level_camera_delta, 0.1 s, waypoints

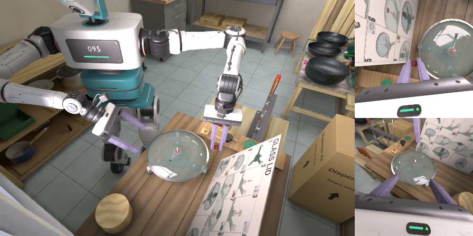R -150 590 478, 76 64 -7, -9 0 -100, 110. L 154 609 450, -4 97 -24, -98 1 20, 22. Base. Camera 716, 0 71 71, 100 0 0

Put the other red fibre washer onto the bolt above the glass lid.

R500500500500500500500 L425494504501518501497 B500500500
